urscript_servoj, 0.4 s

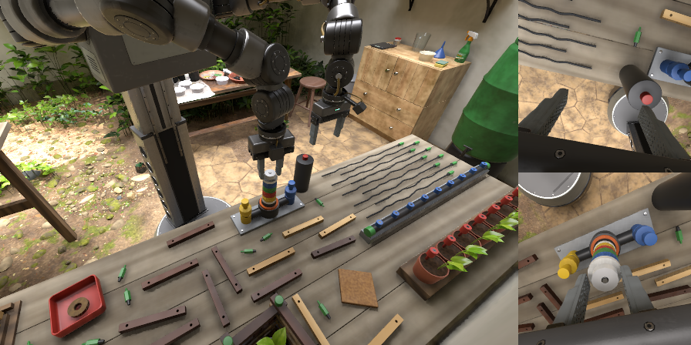R joints 102 -13 -128 76 -52 20 -153, 531 35 181, 0 0 -100, 43 90 0, 40. L joints 101 31 -121 94 -64 8 -44, 550 274 200, 0 0 -100, -28 -96 0, 90. Torso joints 865. Camera 864 -336 627, -53 52 -67, 70 71 0
servoj([1.7736, -0.2270, -2.2406, 1.3202, -0.9095, 0.3559, -2.6646]) # right
rq_move(162) # right
servoj([1.7694, 0.5452, -2.1122, 1.6480, -1.1210, 0.1370, -0.7668]) # left
rq_move(47) # left
set_torso([0.865])

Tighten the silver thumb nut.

servoj([1.7728, -0.2282, -2.2422, 1.3174, -0.9088, 0.3577, -2.6685]) # right
rq_move(193) # right
